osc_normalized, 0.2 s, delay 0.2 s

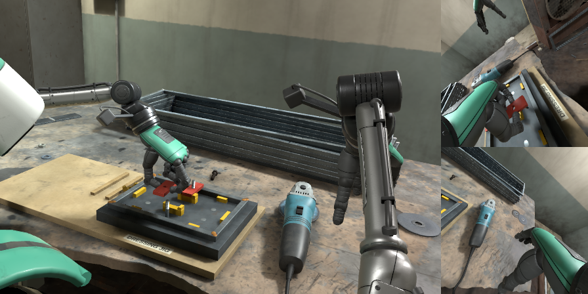R 609 -347 203, 0 1 -100, 100 5 0, 96, tips 15 -12 123, 21 106 124, 4 106 125, -13 107 122, -28 104 102. L 588 28 97, -1 0 -100, -28 96 0, 10, tips 18 -29 106, 18 -64 108, 6 -45 62, -10 -42 56, -22 -42 51. Base. Camera 6 -509 500, 77 53 -35, 59 -80 7

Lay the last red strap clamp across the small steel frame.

[0.000, 0.000, 0.000, 0.000, 0.000, 0.000, -1.00, 0.000, 0.000, 0.000, 0.000, 0.000, 0.000, 0.000, 0.000, 0.000, 0.000, 0.000, 0.000, 0.000, 0.000, 0.000, 0.001, 0.000, -0.003, 0.006, -0.004, -0.001, 1.00, 0.000, 0.000, 0.000, 0.000, 0.000, 0.000, 0.000, 0.000, 0.000, 0.000, 0.000, 0.000, 0.000, 0.000, 0.000, 0.000, 0.000, 0.000]
